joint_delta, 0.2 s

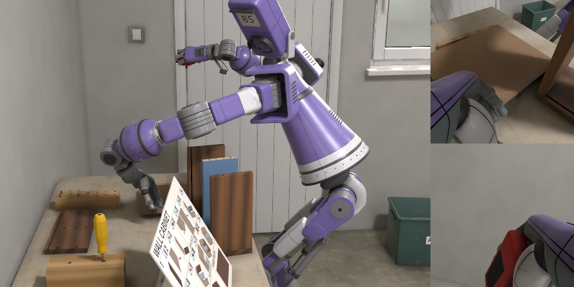R joints 77 65 -25 133 25 -75 -14, 557 -324 391, 67 -66 -34, 73 66 16, 33, tips -2 22 121, 24 65 124, 6 74 126, -14 67 122. L joints 113 71 -108 76 120 -87 -75, 366 424 63, -49 20 -85, -7 96 27, 40, tips 15 -19 124, 21 -74 125, 4 -75 125, -12 -74 122. Torso joints 388. Base. Camera -379 1979 791, 32 -90 -29, -94 -33 -1

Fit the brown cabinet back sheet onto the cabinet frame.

R501500500500501499500485t511548480i496477490m500481493r502492498 L474487500488502524489499t500500500i500500500m500500500r500500500 B500500500
